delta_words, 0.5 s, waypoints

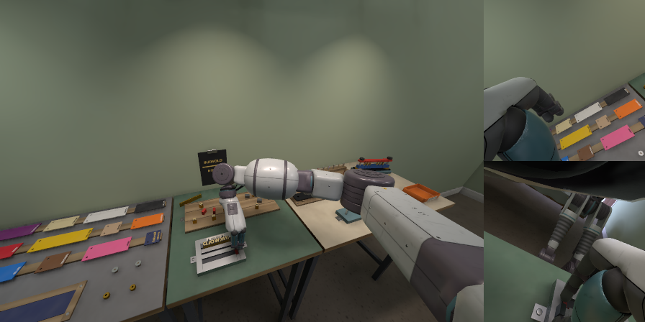R -16 554 387, 2 100 -4, 17 -4 -98, 12, tips 22 36 153, 23 81 155, 9 54 92. L -508 119 182, 0 100 0, 35 0 -94, 119, tips 22 14 152, 30 -130 154, 6 -130 154. Camera 597, 0 48 88, 100 0 0

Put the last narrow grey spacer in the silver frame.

R right 0 close 10t500505500i502489500m500500500 L right 0
